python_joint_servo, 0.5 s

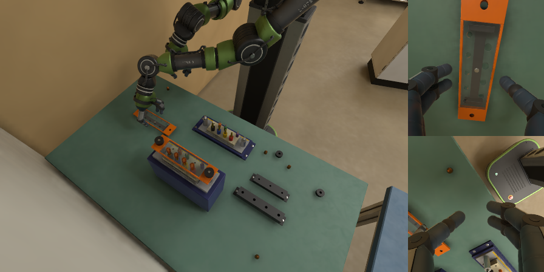R joints -6 -35 142 -23 -75 -144, 297 -243 127, 0 0 -100, -86 51 0, 30, tips 0 -24 146, 12 23 147, -12 23 147. L joints -52 35 51 -33 -65 -119, 502 -244 41, -3 0 -100, 100 0 -3, 66, tips 0 42 146, 12 -41 147, -12 -41 146. Torso joints 731. Base. Camera 825 255 763, -43 -31 -85, -56 83 -2
right.servo_j([-0.100, -0.605, 2.483, -0.405, -1.304, -2.516])
right.gripper.move(0.030)
right.move_thumb(0.000, -0.024, 0.146)
right.move_index(0.012, 0.023, 0.147)
right.move_middle(-0.012, 0.023, 0.147)
left.servo_j([-0.914, 0.615, 0.887, -0.572, -1.126, -2.082])
left.gripper.move(0.066)
left.move_thumb(0.000, 0.042, 0.146)
left.move_index(0.012, -0.041, 0.147)
left.move_middle(-0.012, -0.041, 0.146)
torso.move(0.731)
base.move(0.000, 0.000, 0.000)

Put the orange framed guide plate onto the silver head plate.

right.servo_j([-0.099, -0.605, 2.483, -0.404, -1.305, -2.517])
right.move_thumb(0.000, -0.024, 0.145)
right.move_middle(-0.012, 0.024, 0.147)
left.servo_j([-0.914, 0.621, 0.845, -0.581, -1.092, -2.057])
left.move_index(0.012, -0.042, 0.147)
left.move_middle(-0.012, -0.040, 0.147)
